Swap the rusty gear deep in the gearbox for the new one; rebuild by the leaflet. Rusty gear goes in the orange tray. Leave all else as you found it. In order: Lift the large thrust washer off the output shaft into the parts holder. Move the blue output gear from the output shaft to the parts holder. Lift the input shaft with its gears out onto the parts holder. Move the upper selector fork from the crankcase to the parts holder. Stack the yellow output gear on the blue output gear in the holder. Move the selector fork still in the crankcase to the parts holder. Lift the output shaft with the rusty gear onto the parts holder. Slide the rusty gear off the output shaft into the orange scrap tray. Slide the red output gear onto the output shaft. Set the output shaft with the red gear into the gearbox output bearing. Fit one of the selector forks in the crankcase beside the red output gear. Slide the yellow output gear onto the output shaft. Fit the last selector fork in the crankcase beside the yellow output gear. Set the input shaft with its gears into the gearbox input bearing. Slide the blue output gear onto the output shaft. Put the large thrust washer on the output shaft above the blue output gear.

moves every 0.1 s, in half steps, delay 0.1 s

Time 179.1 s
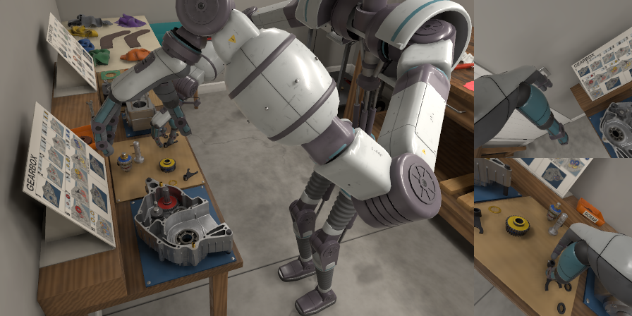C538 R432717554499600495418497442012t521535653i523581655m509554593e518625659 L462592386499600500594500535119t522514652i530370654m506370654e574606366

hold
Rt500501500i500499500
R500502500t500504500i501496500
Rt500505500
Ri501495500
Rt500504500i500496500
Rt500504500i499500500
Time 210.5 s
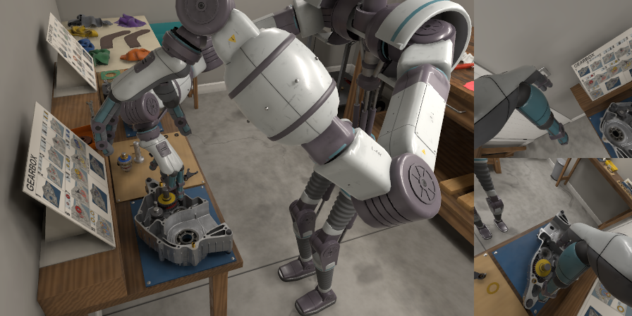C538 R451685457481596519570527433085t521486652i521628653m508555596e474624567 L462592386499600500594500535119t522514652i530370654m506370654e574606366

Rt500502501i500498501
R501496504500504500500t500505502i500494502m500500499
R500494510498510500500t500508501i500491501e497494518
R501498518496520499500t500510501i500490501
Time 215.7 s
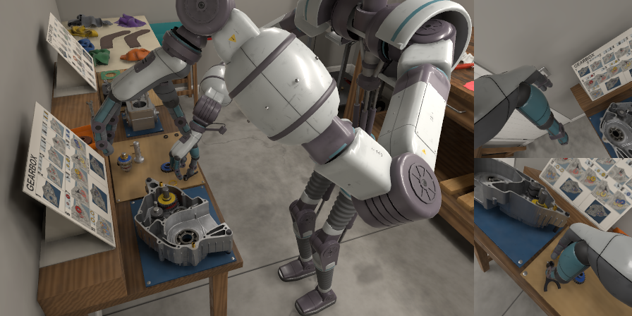C538 R459716503500600495422497437012t521535653i523581655m509554593e509647634 L462592386499600500594500535119t522514652i530370654m506370654e574606366

R500512500
R498510500
R500500500
hold
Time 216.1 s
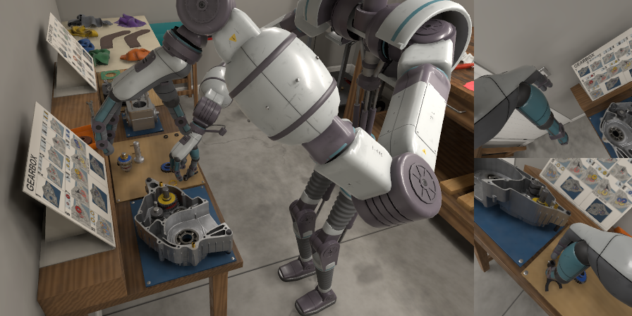C538 R459717503500600495422497437012t521535653i523581655m509554593e509648633 L462591386499600500594501535119t522514652i530370654m506370654e574606366

hold
hold
hold
hold
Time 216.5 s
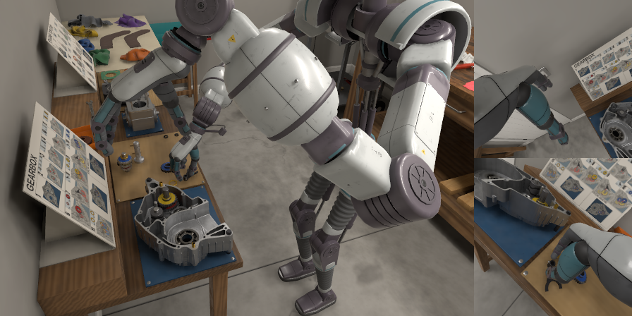C538 R459717503500600495422497437012t521535653i523581655m509554593e509648633 L462592386499600500594500535119t522514652i530370654m506370654e574606366

hold
Rt500503500i500497500
Rt500506500i501494500
Ri501494500
Rt500505500i501494500
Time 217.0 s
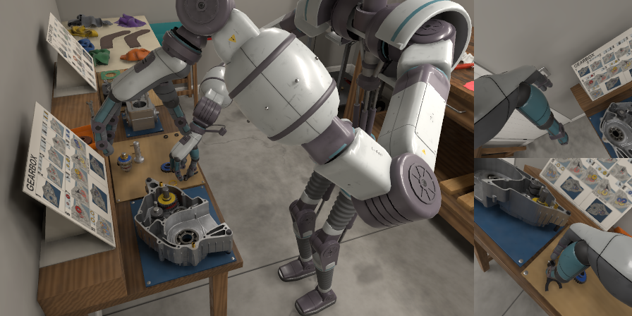C538 R459717503500600495422497438008t521538653i523578655m509554593e509648633 L462591386499600500594500535119t522514652i530370654m506370654e574606366

Rt500505500i500499500
Rt500503499i500496499
R500502500t501509497i502489496m500500497
Rt502515495i503482494m500499496
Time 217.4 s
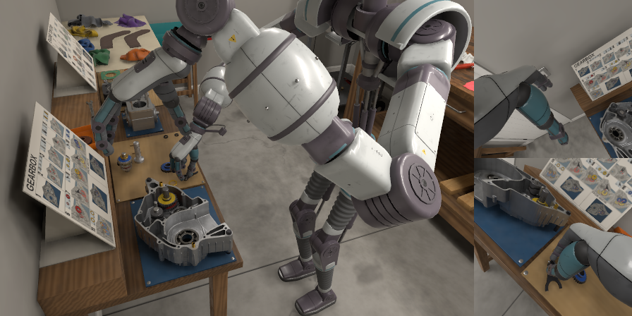C538 R459717503500600495422497438002t521542653i524574655m509554592e509648633 L462592386499600500594500535119t522514652i530370654m506370654e574606366

Rt502517495i503482494m500500496
Rt502517494m500500496
Rm500500496
Rm500500496
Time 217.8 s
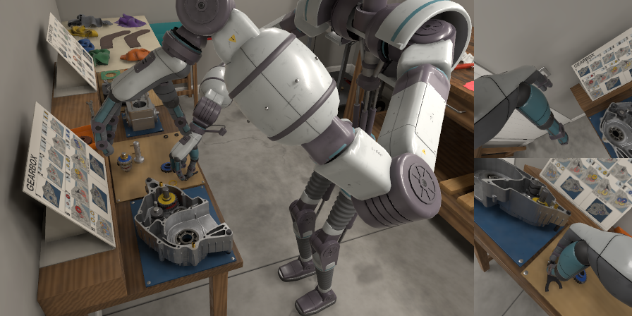C538 R459717503500600495422497438001t521542653i524573655m509554587e509648633 L462592386499600500594500535119t522514652i530370654m506370654e574606366

Rm500500496
hold
Rm500500496
hold
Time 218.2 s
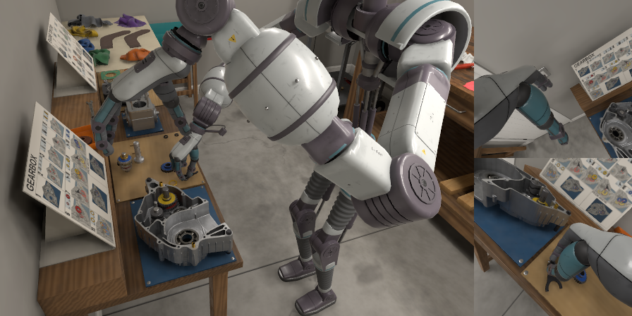C538 R459717503500600495422497438001t521542653i524573655m509554582e509648633 L462591386499600500594500535119t522514652i530370654m506370654e574606366

hold
R500498500m500501498
R500494500
R500490500
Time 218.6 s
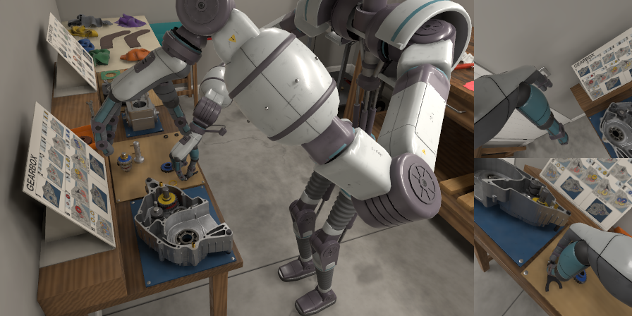C538 R459717503500600495422497438001t521542653i524573655m509555579e509648633 L462592386499600500594500535119t522514652i530370654m506370654e574606366

R500484500
R500480500
R500476500
R502474500
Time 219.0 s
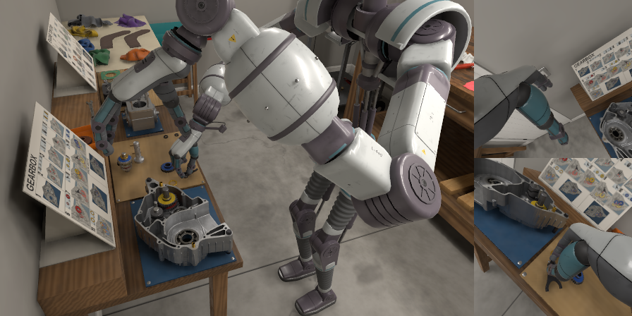C538 R459713503500600495422497438001t521542653i524573655m509555579e508647634 L462591386499600500594500535119t522514652i530370654m506370654e574606366

R500482500 L500500500
R500494500
hold
hold
R500484500
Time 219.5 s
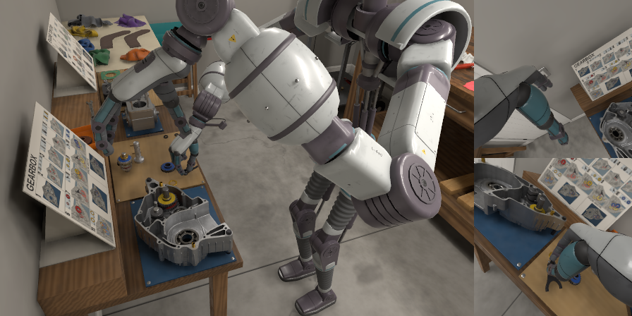C538 R459711503500600495422497438001t521543653i524573655m509555579e508646634 L462592386499600500594500535119t522514652i530370654m506370654e574606366

R500466500
R498442498
R499428494e480472500
R494424479e472476487
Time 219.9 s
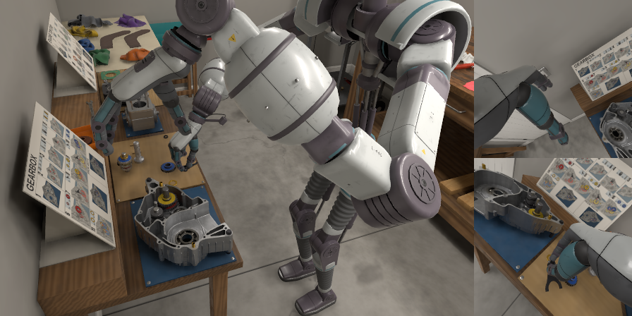C538 R459704503500600495422496438001t521542653i524573655m509555579e507644635 L462591386499600500594500535119t522514652i530370654m506370654e573606366

R489432459e466490463
R484452432502502500500e460512432
R476468410502504500500e456522409
R474478398502504500500e458524397
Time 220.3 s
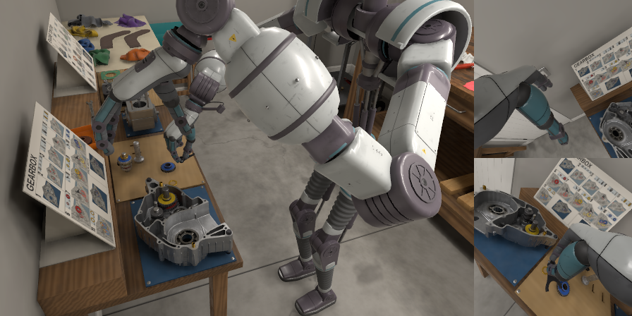C538 R457690495499600495422496438001t521543653i524573655m509555579e500641628 L462591386499600500594500535119t522514652i530370654m506370654e574606366

R472478397502504502500e462518394
R475482400e466514394
R475484400500504502500e470510397
R473482400
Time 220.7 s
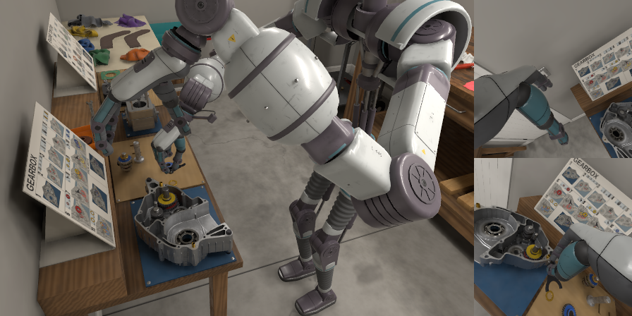C538 R451686474499600496420497440001t521543653i524573655m509555579e492645606 L462591386499600500594500535119t522514652i530370654m506370654e574606366

R473480402500504502500
R476486408502504502500
R480494417
R487510447
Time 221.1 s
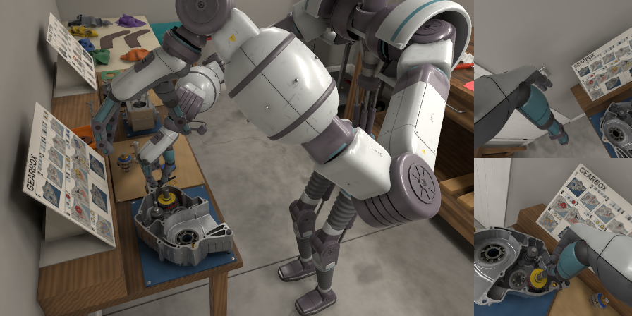C538 R445682454498600497418497442001t521543653i524573655m509555579e486646584 L462592386499600500594500535119t522514652i530370654m506370654e573606366

R494522475
R497522495
hold
hold
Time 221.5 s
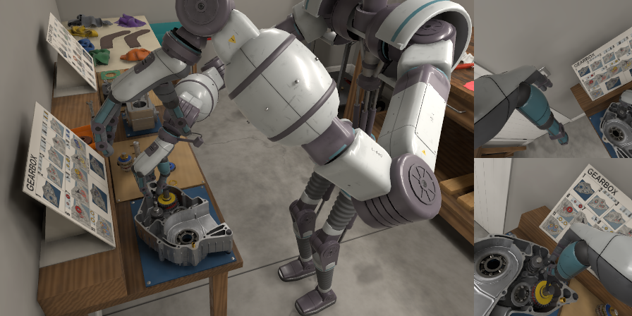C538 R443686446498600497418497442001t521543653i524573655m509555579e486647576 L462592386499600500594500535119t522514652i530370654m506370654e573606366

hold
hold
hold
hold
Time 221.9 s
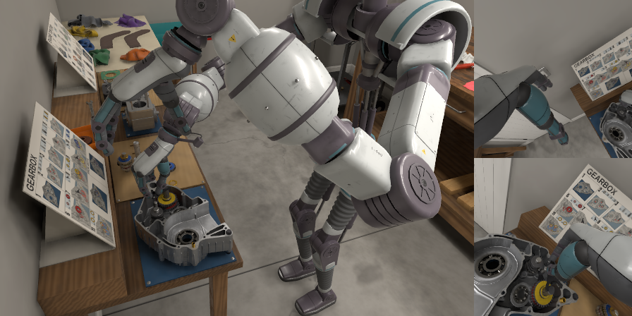C538 R443686446497600497418496442001t521543653i524573655m509555579e487647576 L462592386499600500594500535119t522514652i530370654m506370654e574606366

R502502500
R502506500
R502510500
R502510500
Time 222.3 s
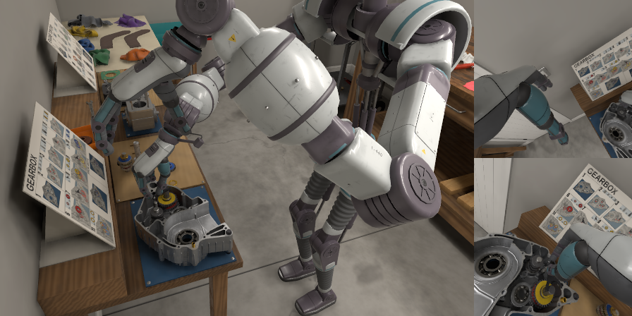C538 R443687446497600497418496442001t521543653i524573655m509555579e487648576 L462591386499600500594500535119t522514652i530370654m506370654e574606366

R502512500
R500512500e500500502
R500512500e500500502
R500510500t504517495e502502502
